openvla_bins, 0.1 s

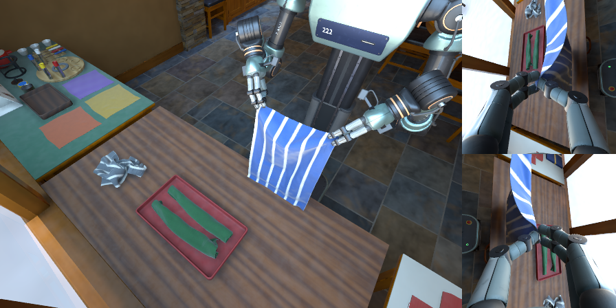R 100 -167 760, 17 98 12, -53 20 -83, 0, tips 0 -8 144, 12 6 145, -12 9 146. L 301 -45 663, -71 44 55, 52 -19 83, 0, tips 0 4 142, 12 -6 144, -12 -6 145. Base. Camera 1724, 0 -62 -78

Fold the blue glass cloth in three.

128 128 128 128 128 128 1 128 128 128 128 128 128 128 128 128 128 128 128 128 128 128 0 128 128 128 128 128 128 128 128 128 128 128 128
